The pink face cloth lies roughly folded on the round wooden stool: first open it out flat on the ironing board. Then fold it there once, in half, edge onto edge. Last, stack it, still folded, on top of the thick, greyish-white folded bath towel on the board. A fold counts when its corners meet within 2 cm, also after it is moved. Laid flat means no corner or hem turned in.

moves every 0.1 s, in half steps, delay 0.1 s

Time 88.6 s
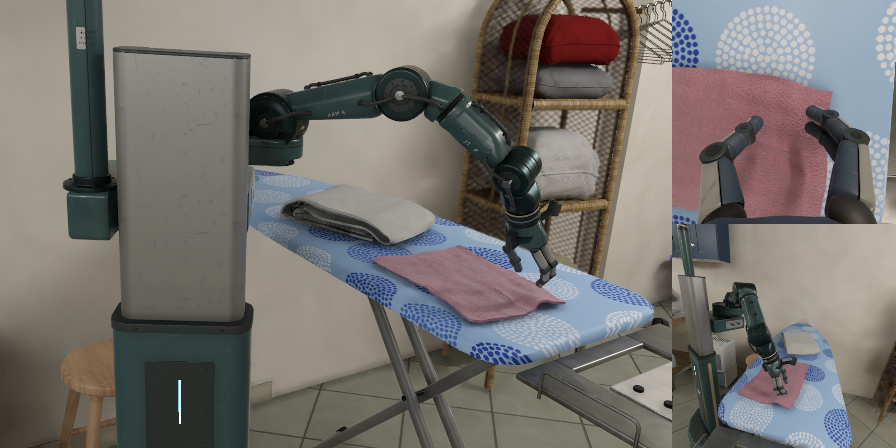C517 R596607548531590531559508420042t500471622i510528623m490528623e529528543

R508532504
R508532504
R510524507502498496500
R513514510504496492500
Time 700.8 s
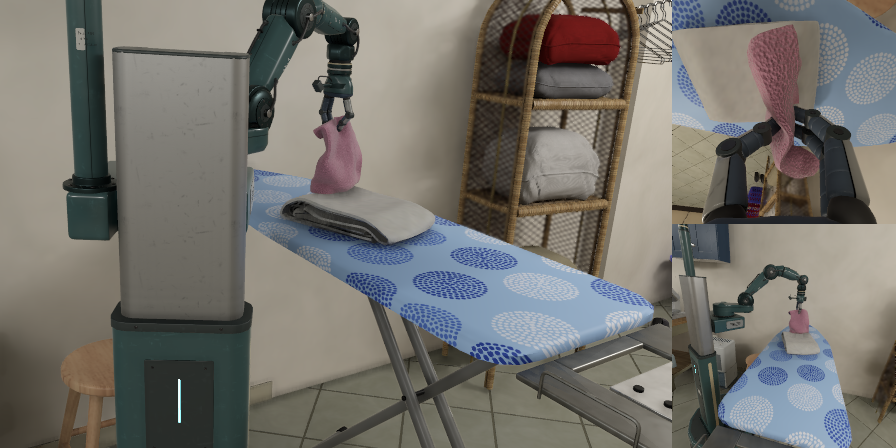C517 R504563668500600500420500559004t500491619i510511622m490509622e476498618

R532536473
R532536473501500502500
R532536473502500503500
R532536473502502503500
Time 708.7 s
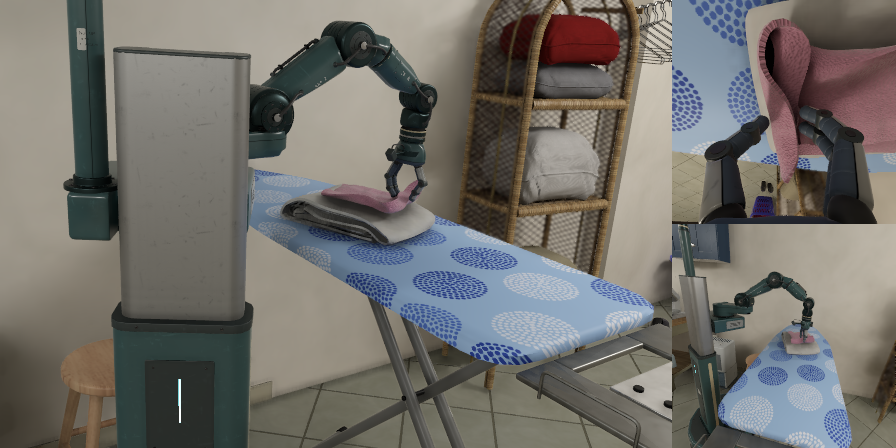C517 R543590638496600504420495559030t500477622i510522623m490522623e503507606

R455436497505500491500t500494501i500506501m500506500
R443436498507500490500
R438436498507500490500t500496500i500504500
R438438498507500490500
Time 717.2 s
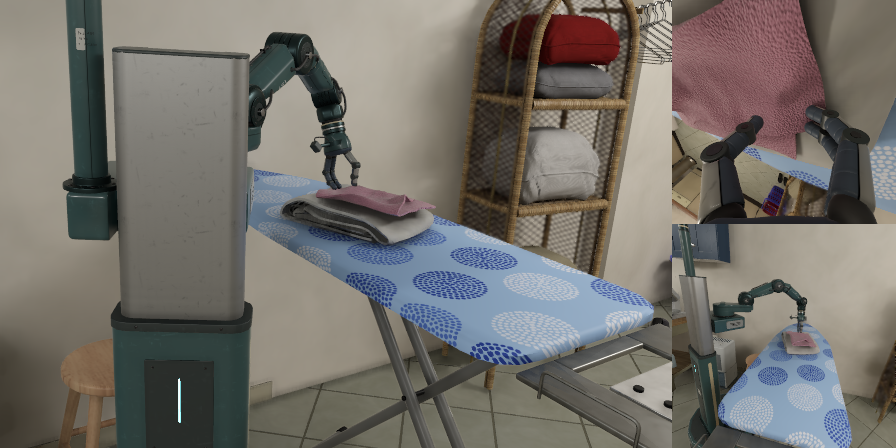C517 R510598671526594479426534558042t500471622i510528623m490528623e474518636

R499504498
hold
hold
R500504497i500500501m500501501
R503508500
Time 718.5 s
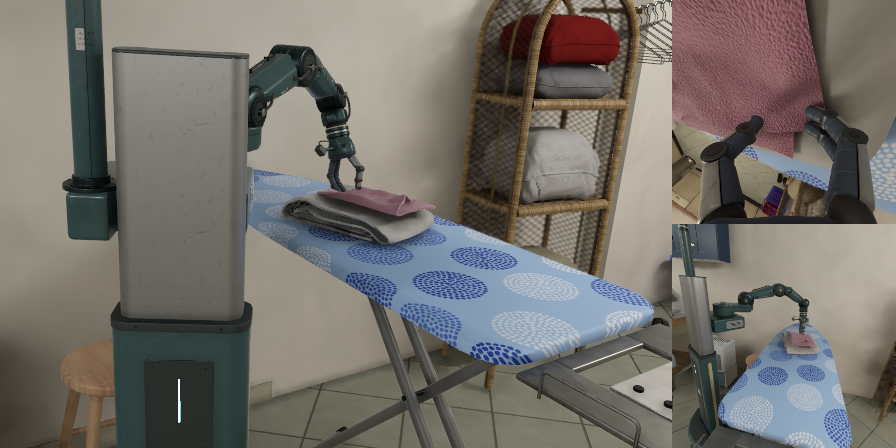C517 R513599675526594479426534558042t500471622i510528623m490528623e476525638

R506500505m500502501
hold
hold
hold
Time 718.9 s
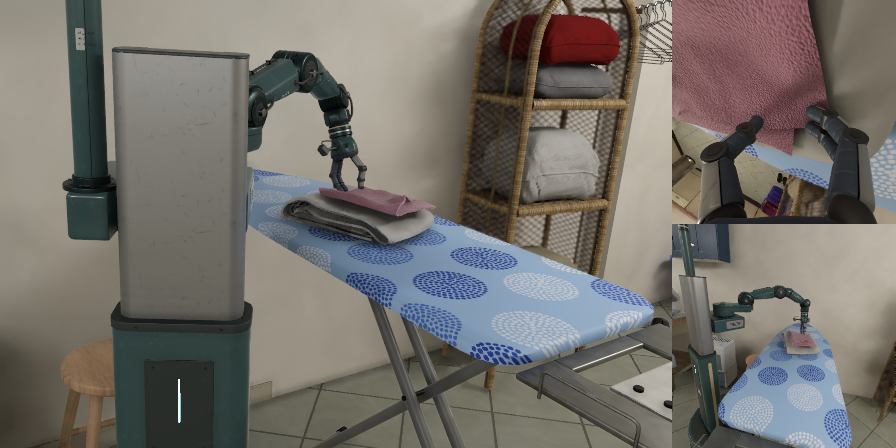C517 R514599676526594479426534558042t500471622i510528623m490528624e476527639

R502486499
R499474498499500498500
R489472499496496495500m500501500
R473476498494490489500i500499500m500499500
R463482498491486485500
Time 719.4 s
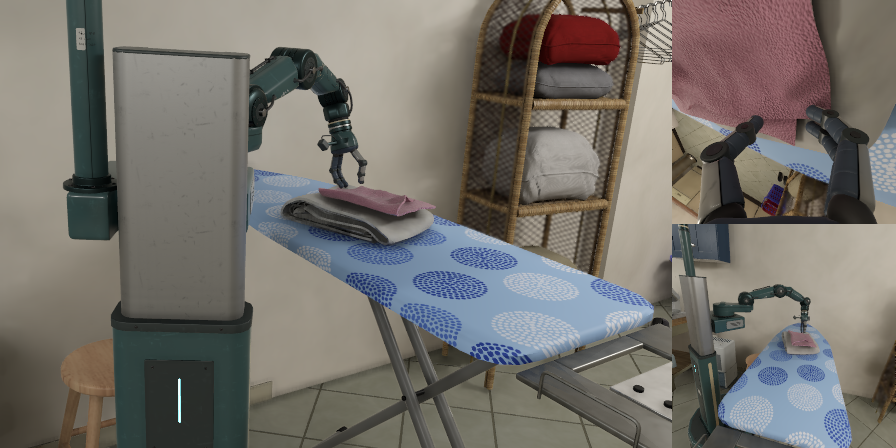C517 R513595676528593478426536557043t500471622i510529623m490529624e475525638

R458488497488484481500
R460492498489486483500
R465494497491488485500
R480496497
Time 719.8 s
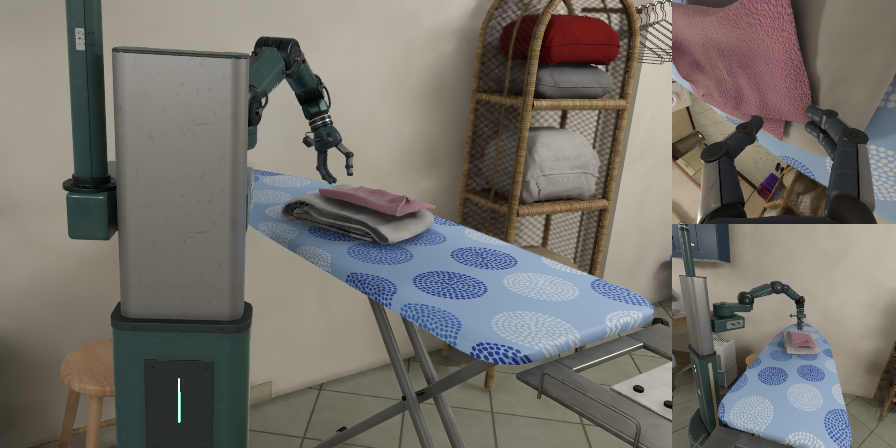C517 R505592676542587475425549545042t500471622i510528623m490529624e466520640

hold
hold
R500500497
hold
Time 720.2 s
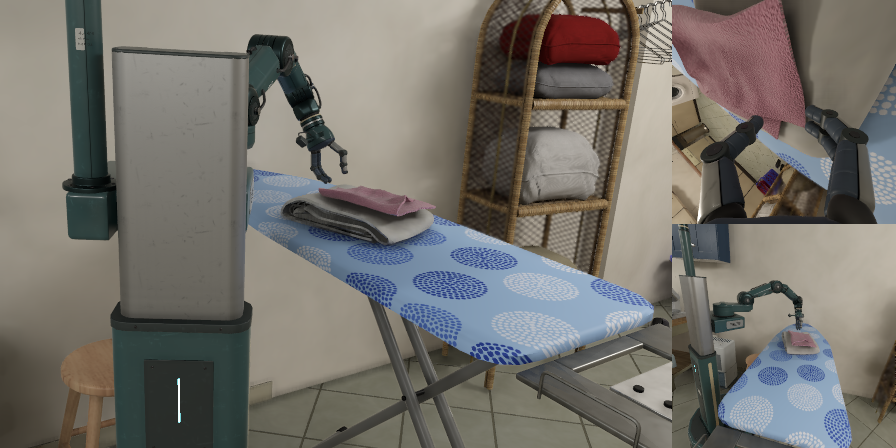C517 R503592676546585474426553542042t500471622i510528623m490529624e463519640

R500504497
R502514496
R505520496500498503500
R505522496501498504500
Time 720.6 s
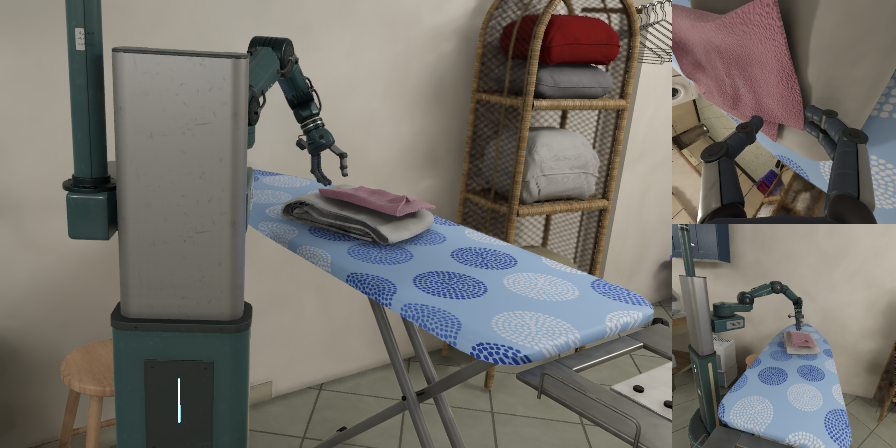C517 R503595676545585474425552541042t500471622i510528623m490529624e464521641

R505522496502500503500
R506520495502500503500
R508514494
R510508493m500500499
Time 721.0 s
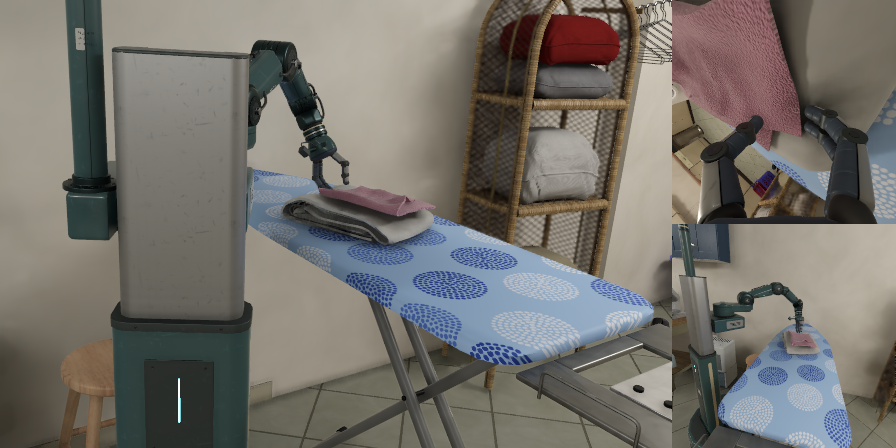C517 R504599676544587475424550542042t500471622i510527623m490528624e465522641

R511502491i500501500
R514500492
R514500492
R511500491
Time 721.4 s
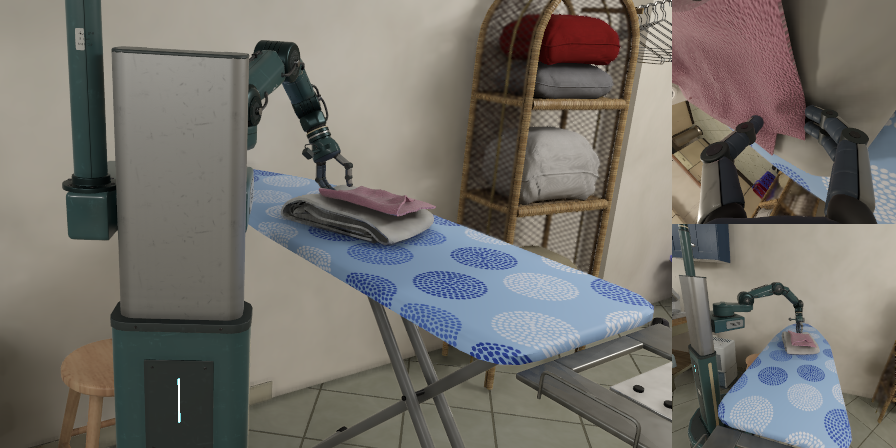C517 R507600675543587475424550542042t500471622i510528623m490528623e467522640

R511500491
R511500491
R510500493
hold
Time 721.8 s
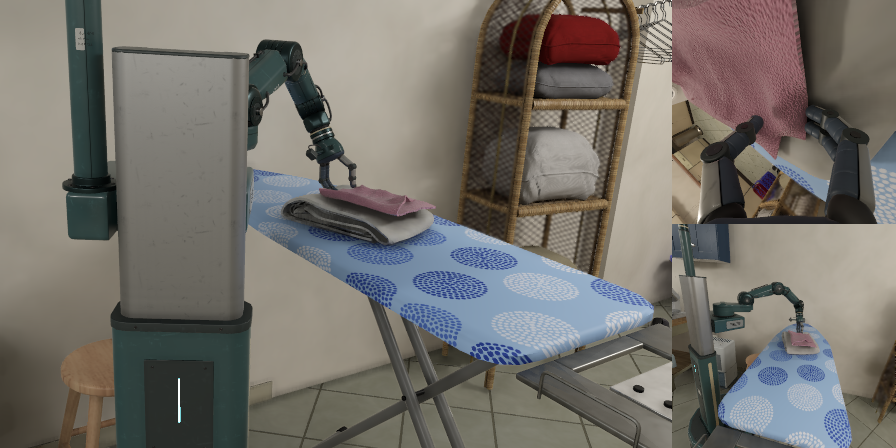C517 R509600673543587475424550542042t500471622i510528623m490528623e468522640

hold
hold
R504496495m500500501
R505492494
R506492495
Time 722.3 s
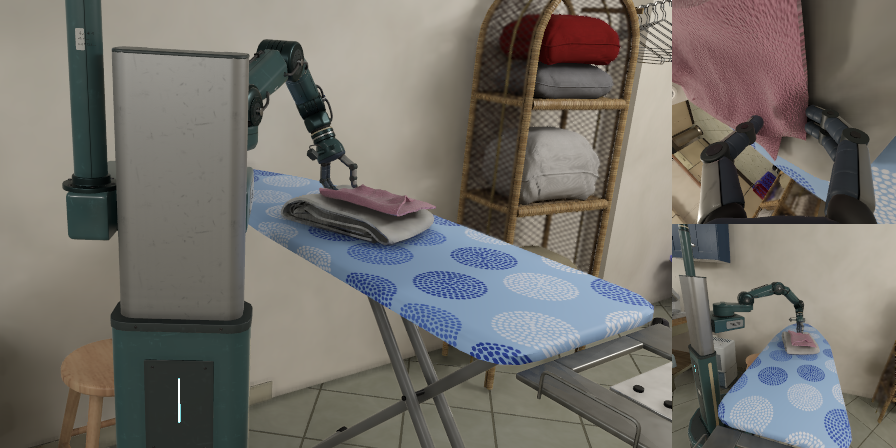C517 R510599673543587475424550542042t500471622i510528623m490528623e469521639

R505492496m500499500
R502488496
R500486497
R500488497
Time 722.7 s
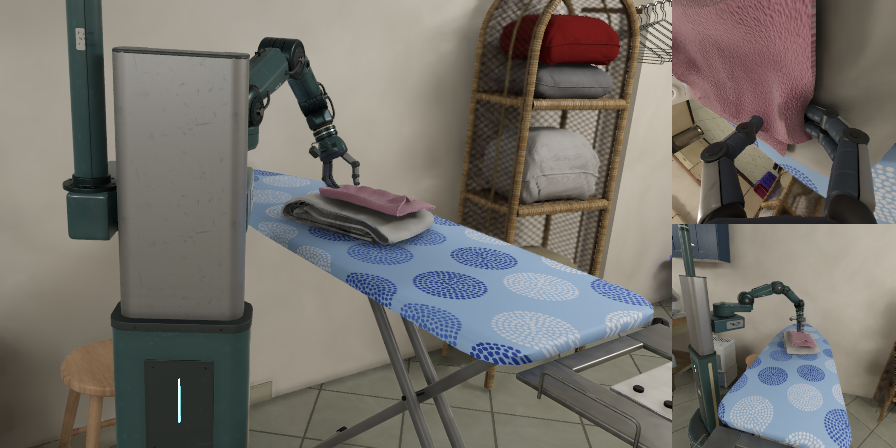C517 R511597673543587475424550542042t500471622i510529623m490528624e469520639

R500488497
hold
hold
hold
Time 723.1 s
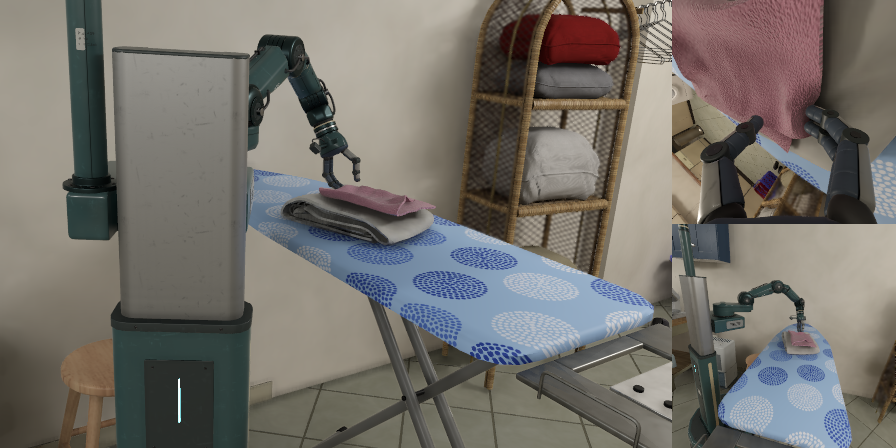C517 R511595673543587475424550542042t500471622i510528623m490528623e469519638

R500500497505500506500
R503502498509500515500
R506504495514500527500
R509506495518500537500
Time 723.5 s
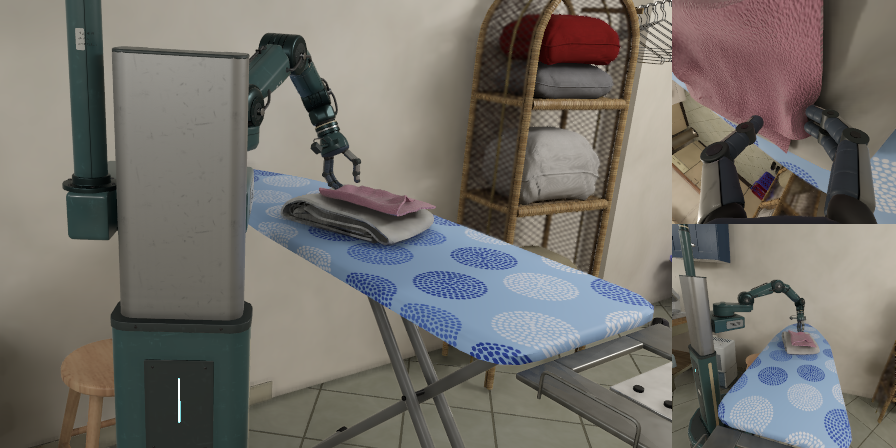C517 R511596673536591479420542544042t500471622i510528623m490528623e473517636

R510508497523500540500
R509506498522500539500
R506504498518500529500
R502504499511500521500
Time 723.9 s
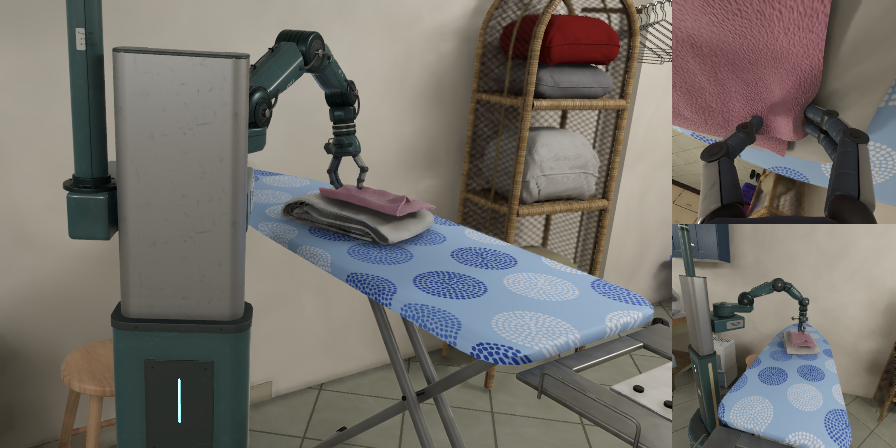C517 R513598673509599494413511548042t500471622i510528623m490528623e482516631

R499500498506500511500
R499498498502500503500
hold
hold
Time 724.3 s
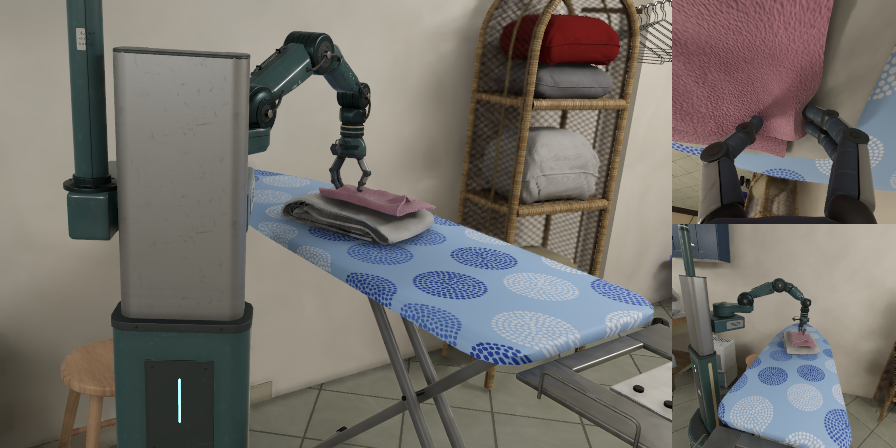C517 R513598673502600498412503548042t500471622i510528623m490528623e484516630

Rt500505500i500495500m500495500
R498498497
Rt500505500i500495500m500494500
Rt500506500i500495500m500494500
Rt500506500i500495500m500494500
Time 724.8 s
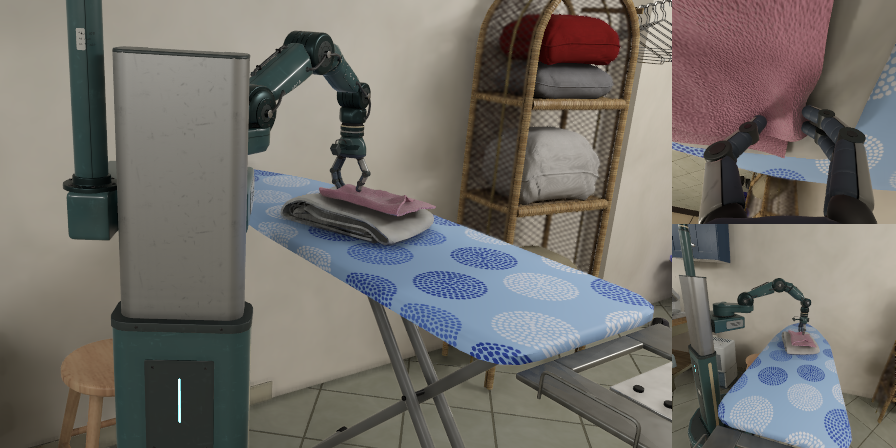C517 R513598673502600498412503548033t500476622i510524623m490523623e484516630

Rt500506500i500495500m500494500
Rt500506500i500495500m500494500
Rt500506500i500495500m500494500
Rt500506500i500495500m500494500
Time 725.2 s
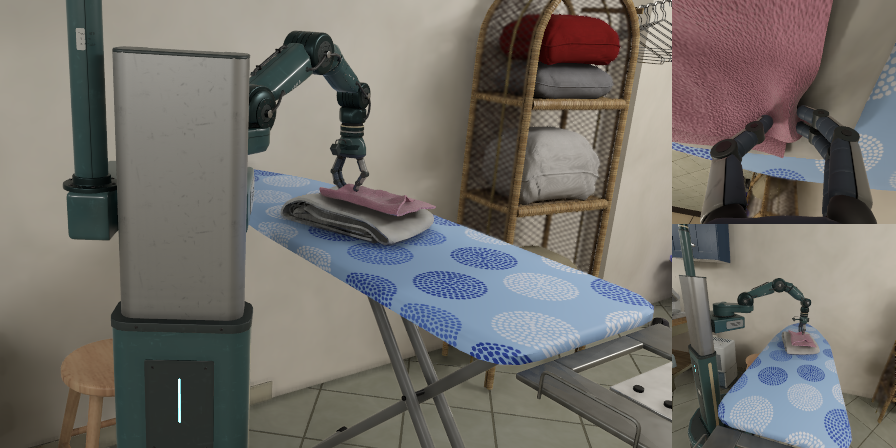C517 R513598673502600498412503548021t500482623i510519623m490517624e484516630

Rt500506500i500495500m500494500
R499500498t500506500i500495500m500494500
Ri500494500m500495499
Rt500503499i500494500
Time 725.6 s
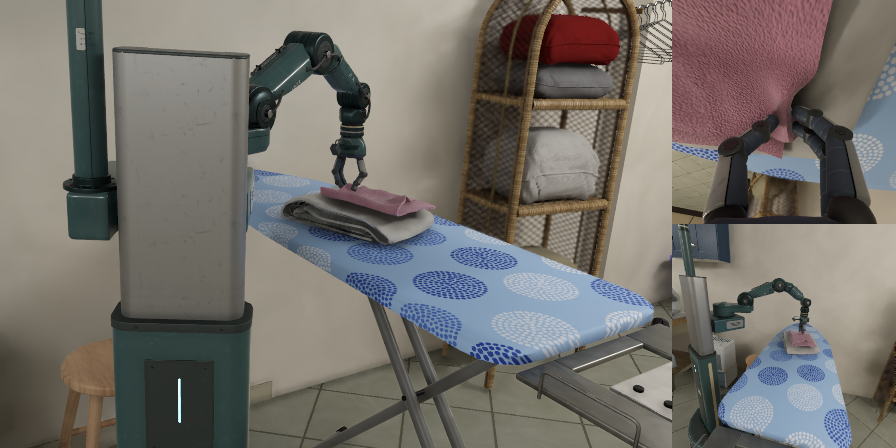C517 R513598673502600498412503548010t500488623i510514623m490512624e484516630

Rt500513494i500491496m500489495
R498498497t500521489i500486493m500483492
Rt500518490i500488494m500486494
Rt500513493i500492496m500490496
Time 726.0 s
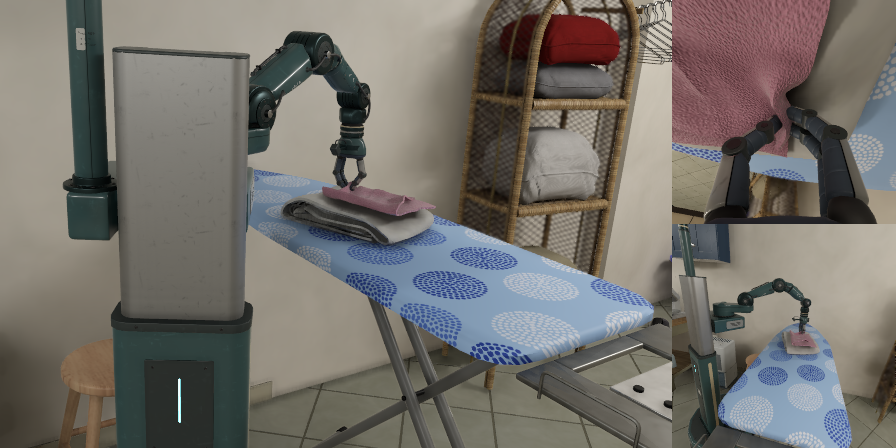C517 R513598673502600498412503548000t500493621i510508622m490507622e484516630

R497498500t500511495i500494497m500491497
Rt500509496i500495498m500492498
R496500498m500493498
Rt500508497i500496499m500494498
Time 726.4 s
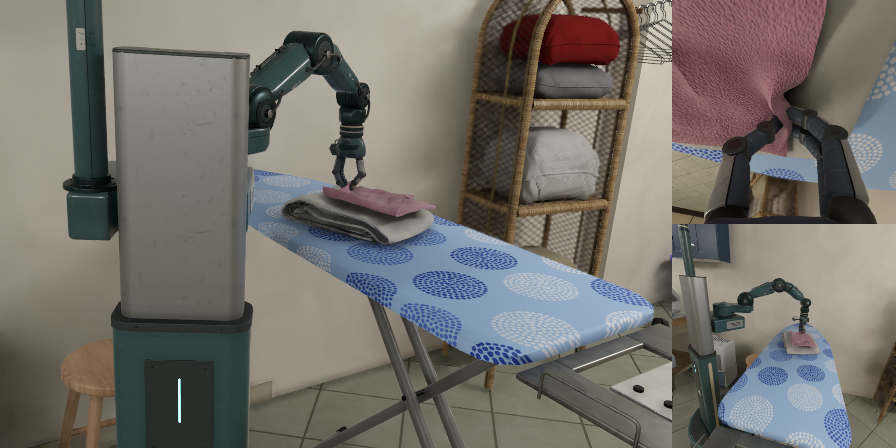C517 R512598673502600498412503548001t500493622i510509622m490507623e484516630

R497498500t500507497i500497499m500495498
Rt500506497m500496498
Rt500505498i500498499m500496499
R496500498t500503498i500499499m500497499
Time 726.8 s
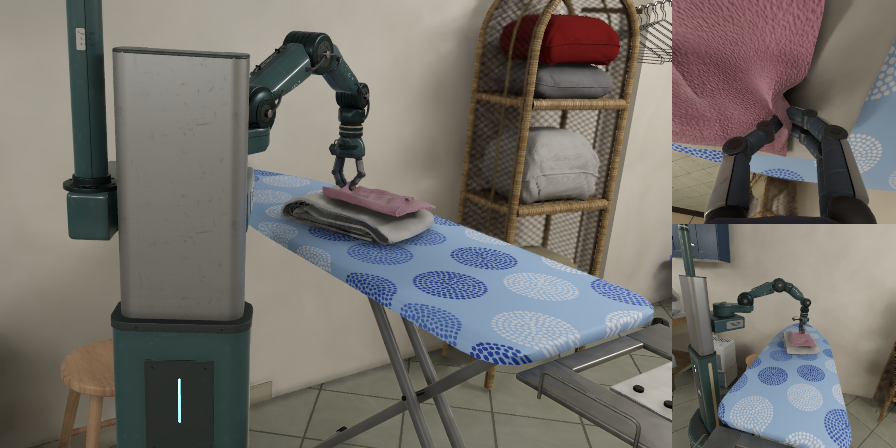C517 R512598673502600498412503548001t500493622i510509622m490507623e484516630

Rt500503499i500499500
Ri500499500m500498499
Rt500504499m500497499
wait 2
R500490500501504502500t500502499i500499500m500498500
R500482500501506502500
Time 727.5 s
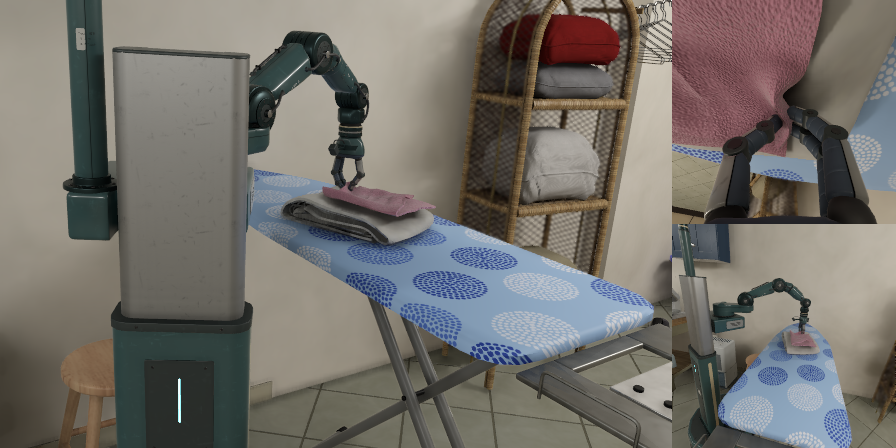C517 R512598673502600498413502549002t500492622i510510623m490508623e484516630

R502478499501506502500
R500478500502506503500
R504480502501508502500
R506484505501510502500i500500499
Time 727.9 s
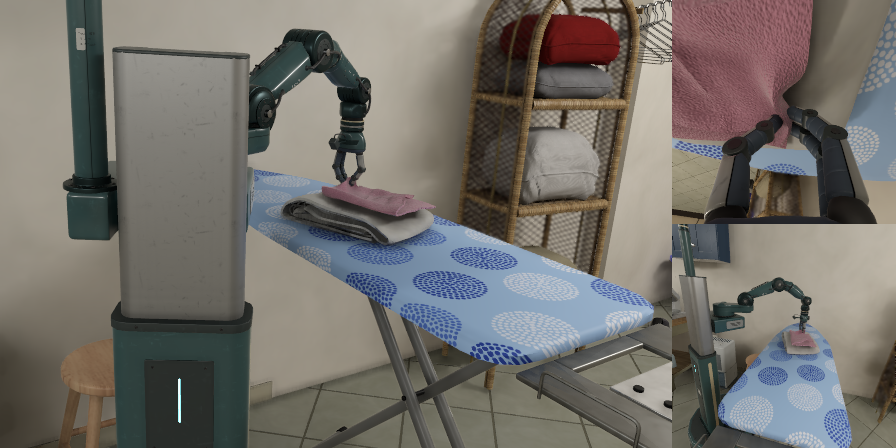C517 R512595674500600499415500552002t500492623i510509623m490508624e484515629

R507488510501510502500t500502499
R510490510500510500500
R509492508500510500500
R508492507500508500500i500500501m500498499
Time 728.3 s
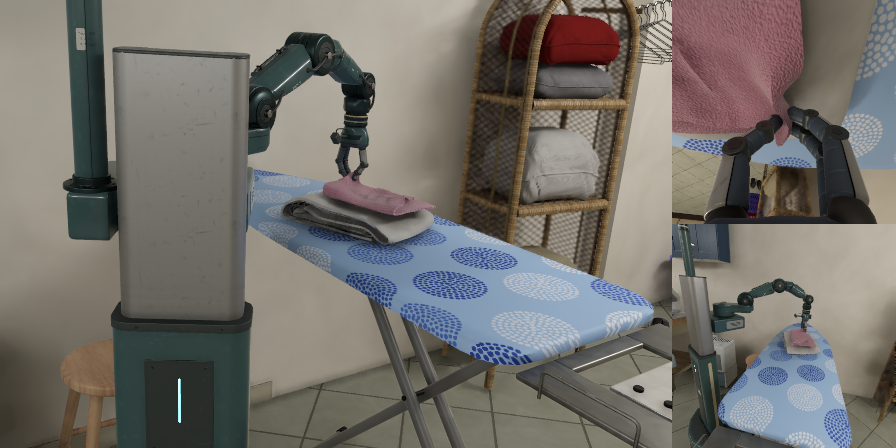C517 R514592676499600500420500559003t500491623i510510622m490508624e485518630

R505494504500506500500
Ri500499500
hold
hold
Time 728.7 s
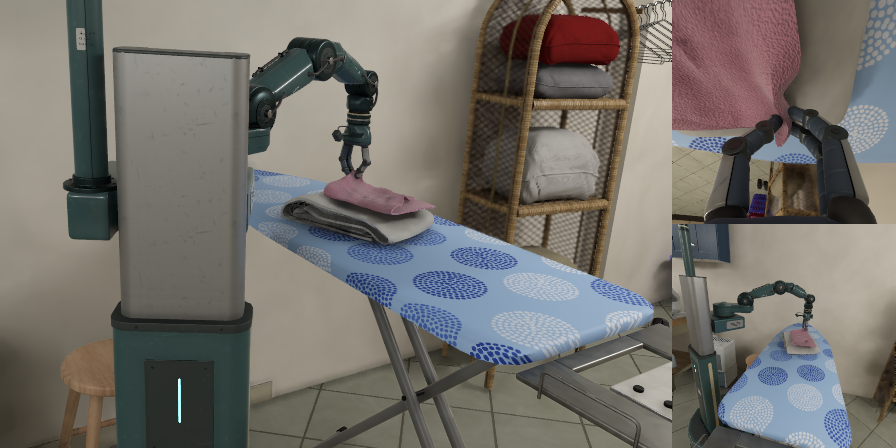C517 R516591677499600500422500562003t500491622i510510623m490508624e486519630

hold
hold
R497498500
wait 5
R504500502502502499500
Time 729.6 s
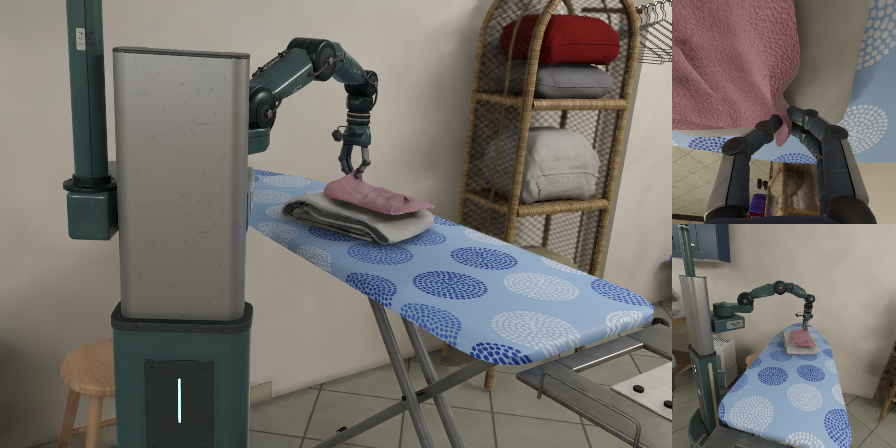C517 R515591678499600500422500562003t500491622i510510623m490508624e486519631

R508500507503504498500
R510500507503506498500
R510500507503506498500
R510502507502506499500
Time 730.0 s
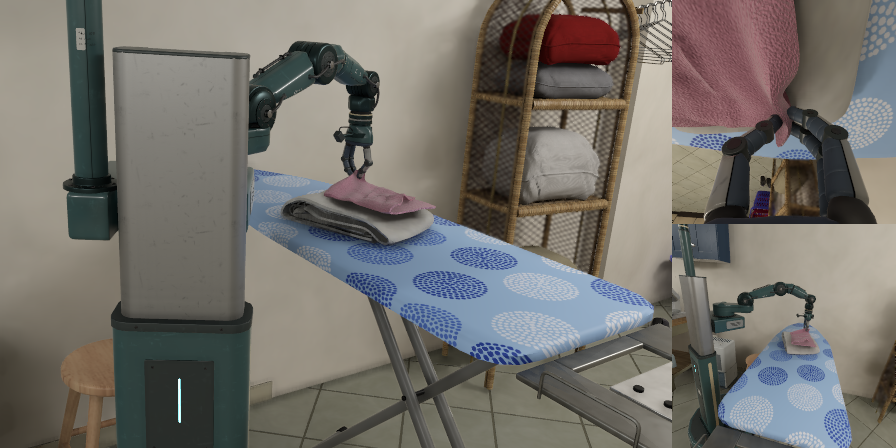C517 R518591680501600502424500565003t500491622i510509623m490508624e487522631

R508504507502506499500
R504508505
R501512502
R500514500502500499500
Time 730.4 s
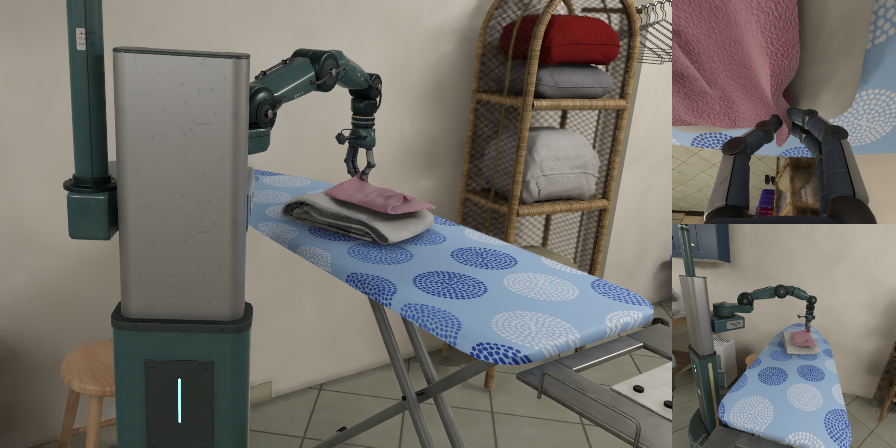C517 R519594681501600502426500567003t500492622i510509623m490508624e488526632

R499512498
R498506497
hold
hold
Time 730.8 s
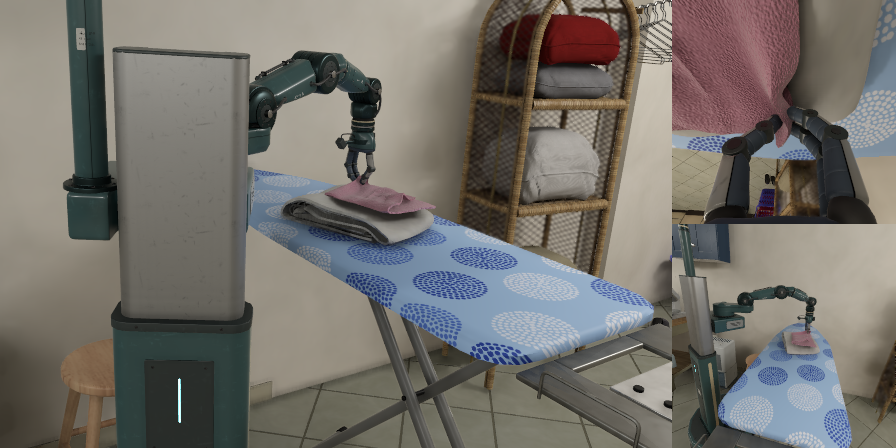C517 R519596681502600503426500567003t500492622i510509623m490508624e488526632

Ri500501500
Rt500496500i500505501m500503500
Rt500487500i500513501m500513500
Rt500481500i500517500m500519500
Rt500484500
hold
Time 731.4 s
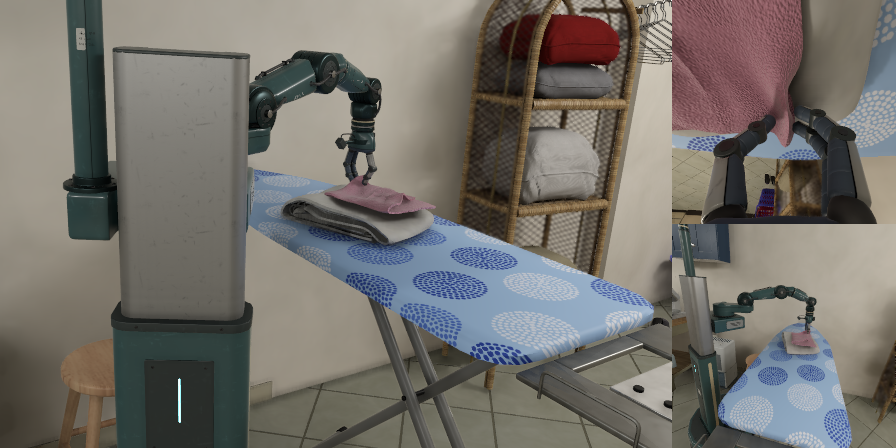C517 R519596681502600503426500567029t500478623i510522623m490521624e488526632

Ri500504500
hold
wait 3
R499500496
R500502493498500501500
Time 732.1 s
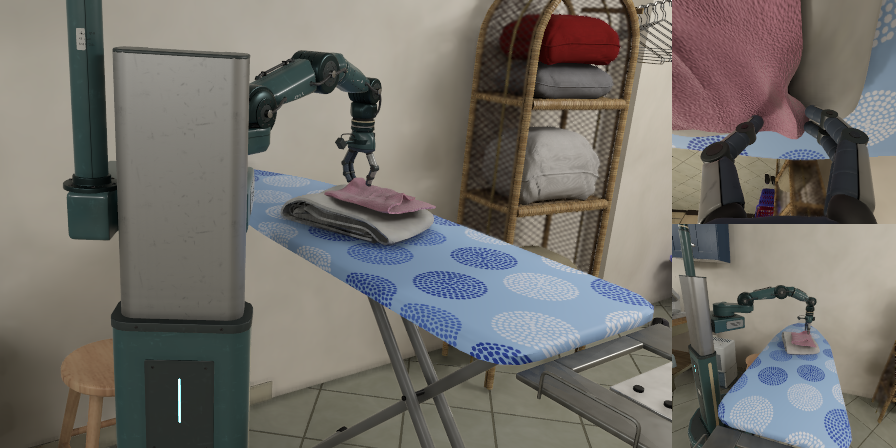C517 R519596681502600503426500567042t500471623i510528623m490527624e488526632

R500502493
R498502494
R500500493
R500498493498500501500
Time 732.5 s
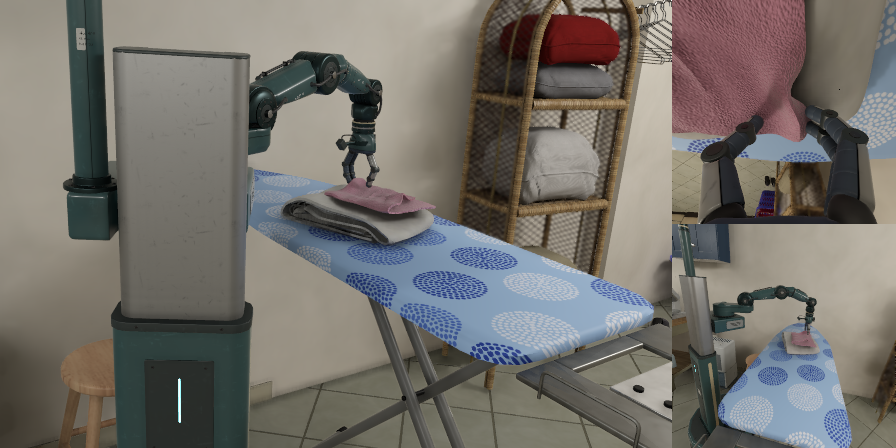C517 R520596680501600502426500567042t500471623i510528623m490527624e488526632

R500496493
R501492494
R501480494502500499500
R500470497
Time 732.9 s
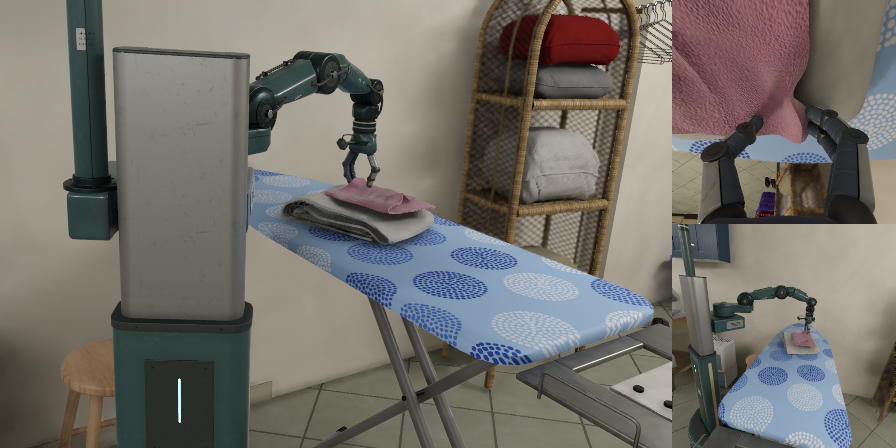C517 R520595679501600501426500567042t500471623i510528623m490527624e488525631

R499466498
R500466497502500499500
R501468484
R501470469501500502500
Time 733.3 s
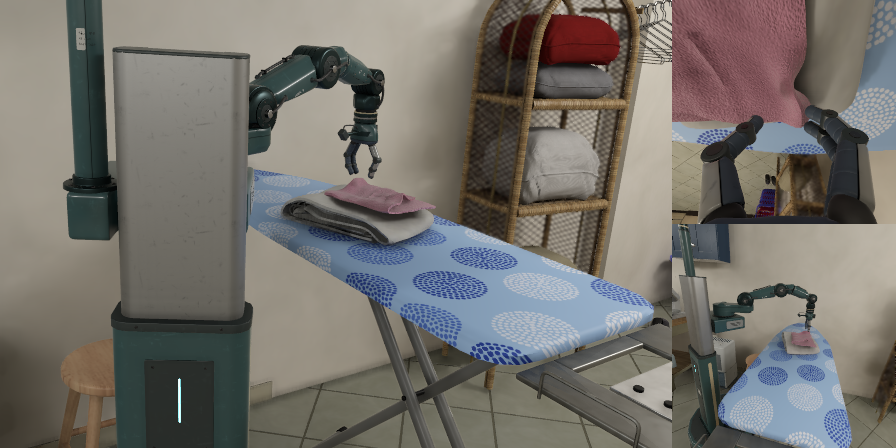C517 R521588679501600502426500567042t500471623i510528623m490527624e488520630

R502472453502500506500
R503474445503500508500
R504474439503500508500
R502474440503500508500
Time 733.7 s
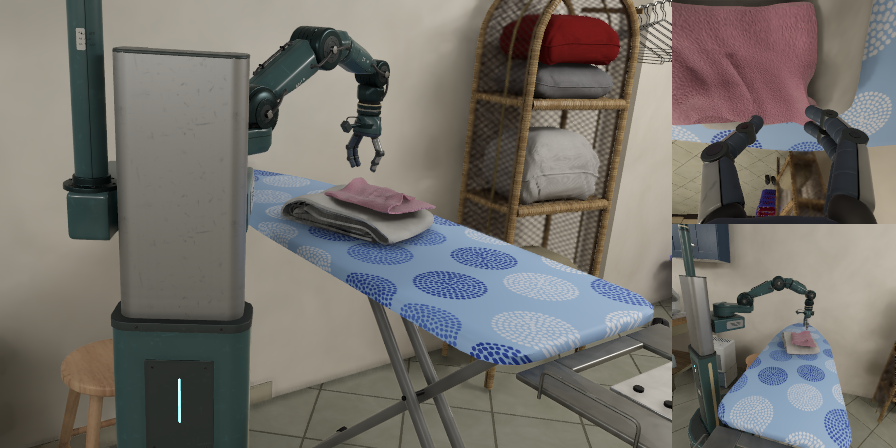C517 R521583669497600504426495567042t500471623i510528623m490527624e488509622

R499478450502500506500
R501484462501500504500
R500492480
R500496493
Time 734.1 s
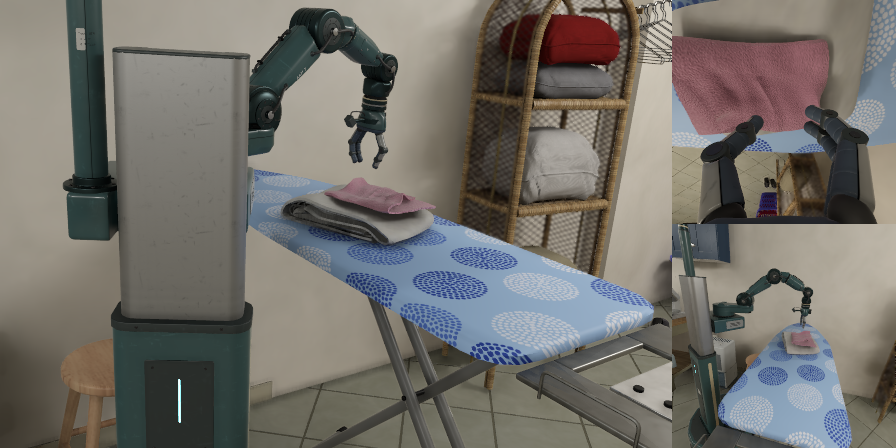C517 R522579660494600506426491567042t500471623i510528623m490527624e489503616

hold
hold
R510504493502502503500
R522510486505502506500
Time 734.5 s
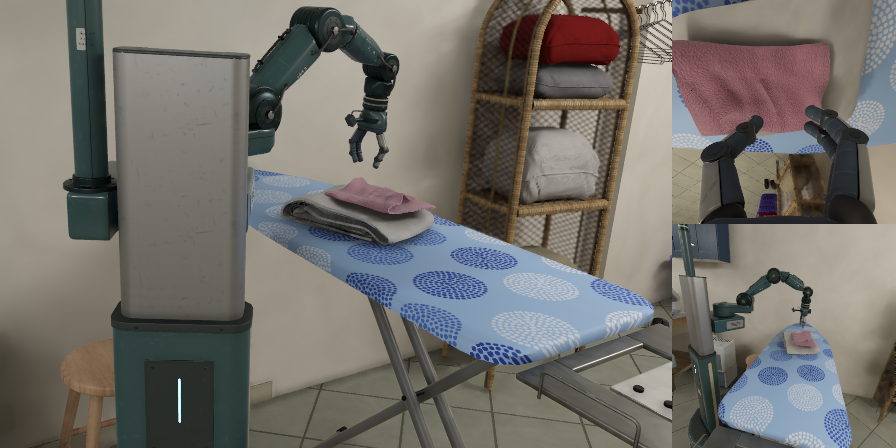C517 R522579659493600506426491567042t500471623i510528623m490527624e490504615

R537516479509504508500
R544520476513504510500
R548522473514504512500
R548522473513506513500
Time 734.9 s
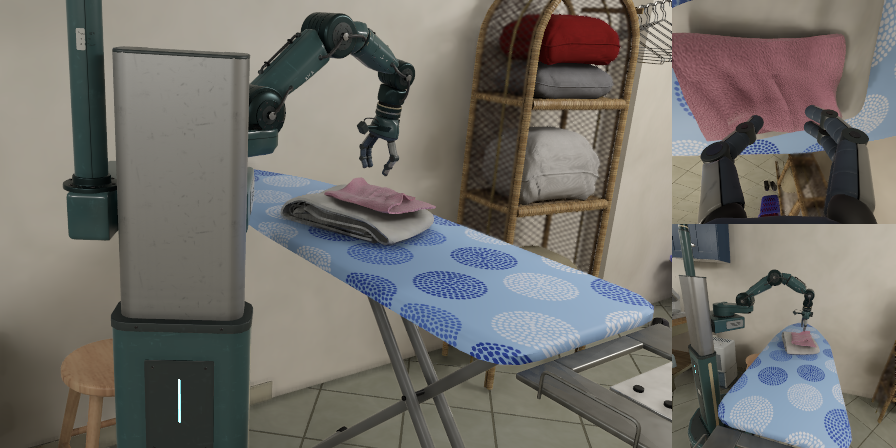C517 R531583655486598514429481568042t500471623i510528623m490527624e499508611

R549522475513506513500
R547522476514506512500
R546522475514506512500
R545520473511504511500
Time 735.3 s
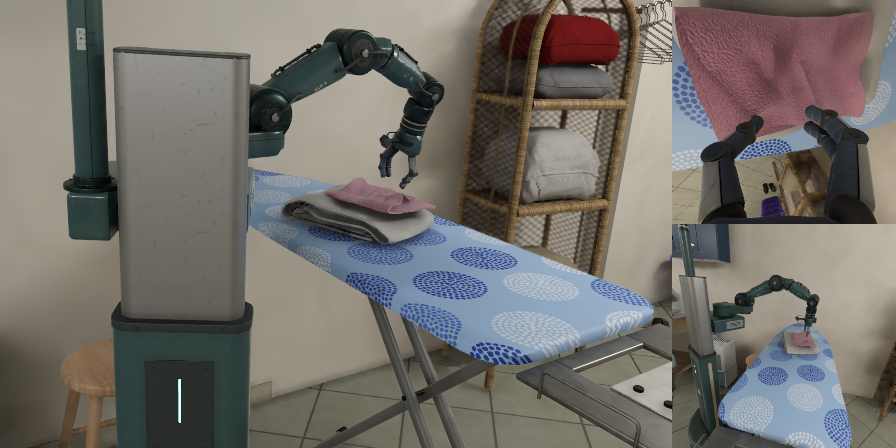C517 R541588650477594524435467569042t500471623i510528623m490527624e510517606

R537516479510504510500
R526512485508504507500
R511506491505502504500
hold
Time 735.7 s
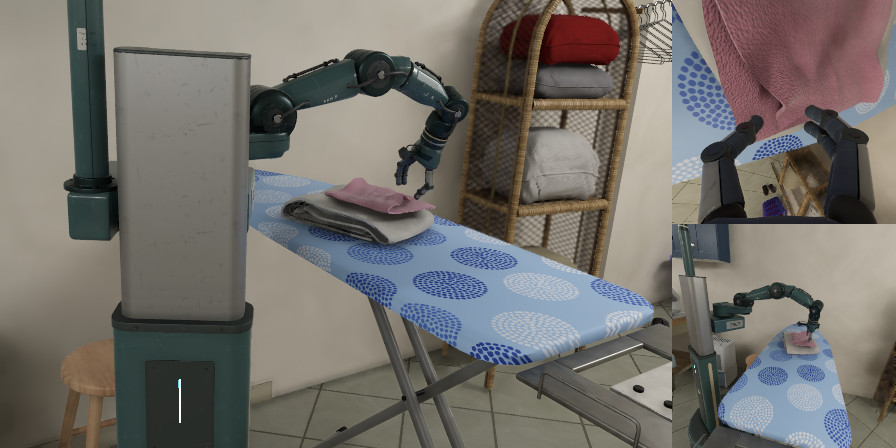C517 R549592646472591531440458568042t500471623i510528623m490527624e516524602

hold
R499498498
hold
R493502498500502500500
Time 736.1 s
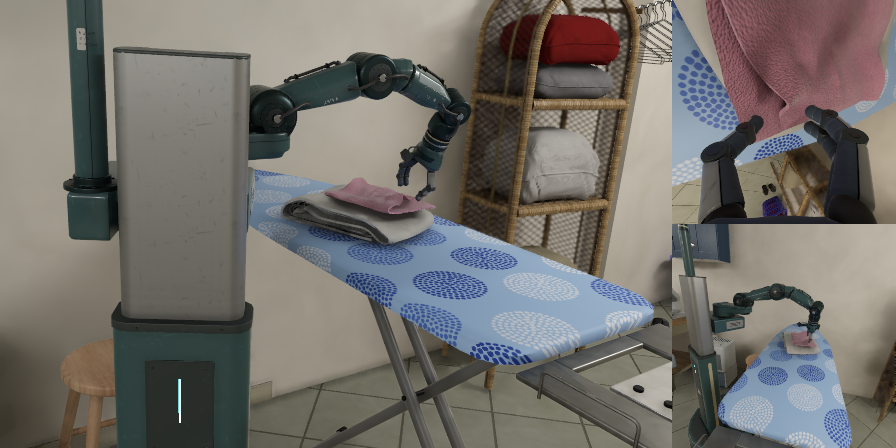C517 R549592647471591531440458568042t500471623i510528623m490527624e516524602

R486506498500506500500
R482506499499506498500
R479506499499506498500
R480506500
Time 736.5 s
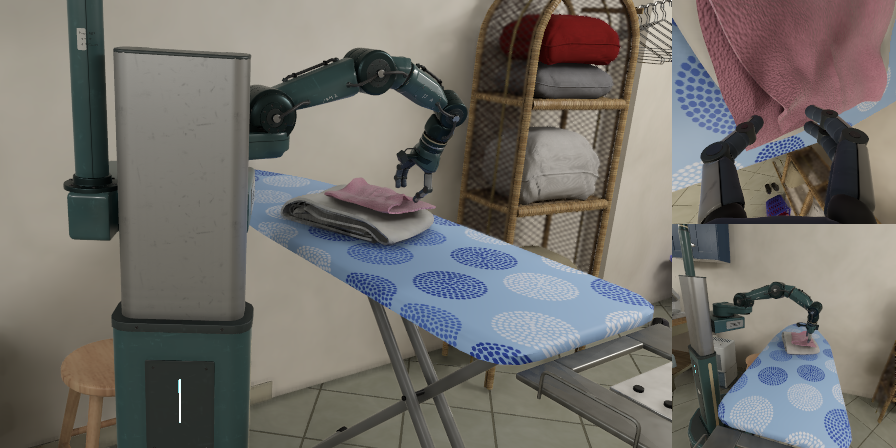C517 R547593647473591532442458570042t500471623i510528623m490527624e514520603

R482504503
R488502504
hold
R496498498
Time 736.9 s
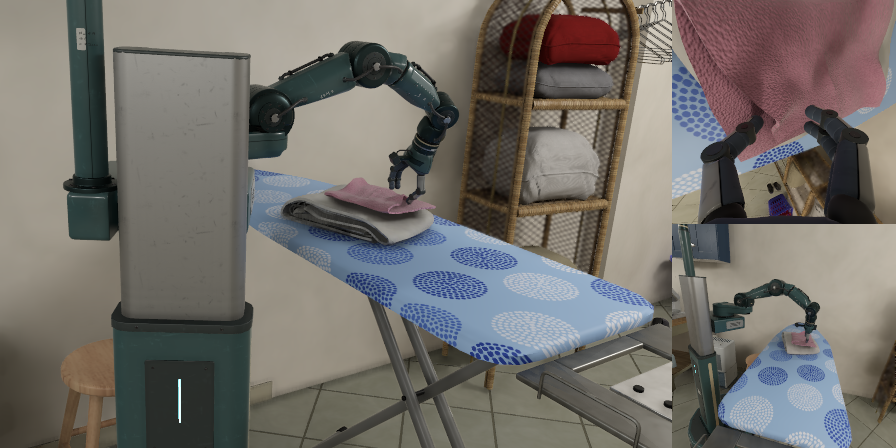C517 R544594648473591532443458571042t500471623i510528623m490527624e513519604

hold
hold
R496502501
R492504503
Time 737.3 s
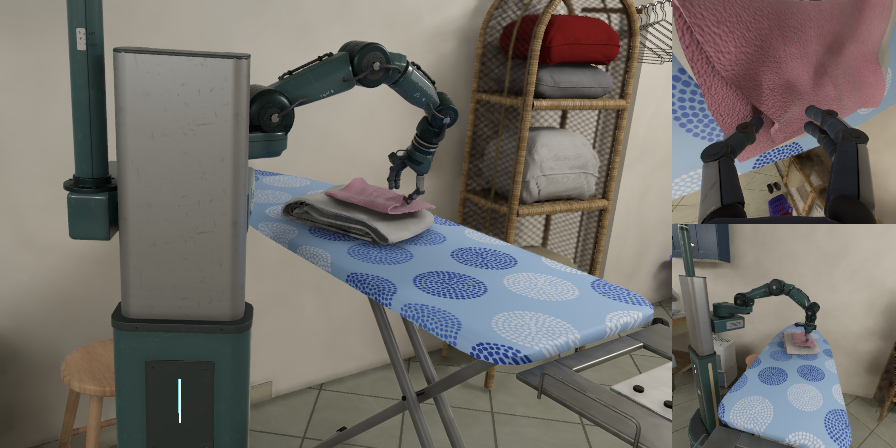C517 R543595648473591532443458571042t500471623i510528623m490527624e513519604

R489504506
R489502506
R490500507
R489498509
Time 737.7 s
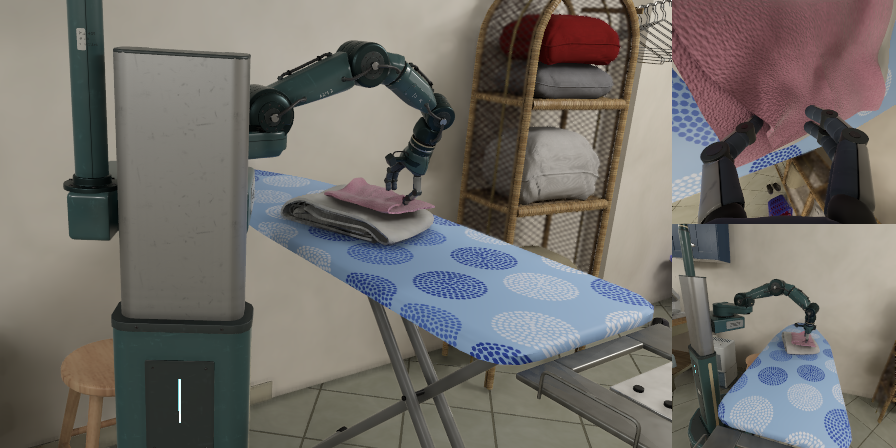C517 R542595649473591532443458571042t500471623i510528623m490527624e512519605

R488498507
R489498506
Rt500500499
hold
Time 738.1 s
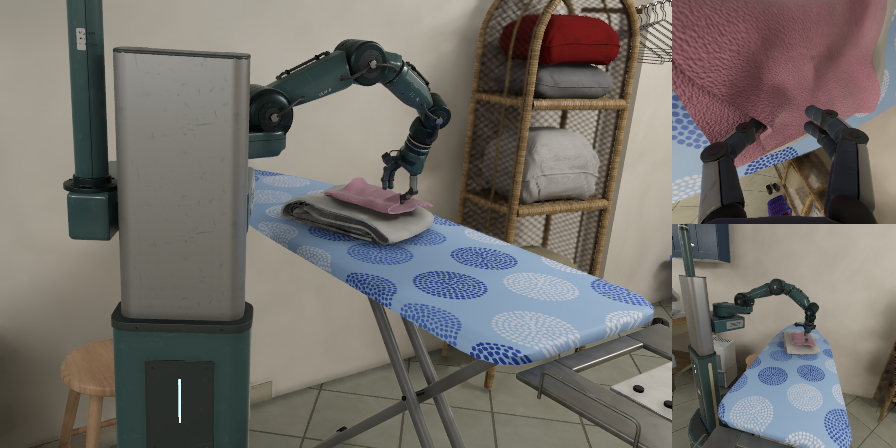C517 R540595651473591532443458571042t500471622i510528623m490527624e511518606

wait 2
R498498497t500503500i500496500m500495499
Rt500504501i500495500m500494500
R499500496i500495500m500494500
R501500494t500504500i500495500m500495500
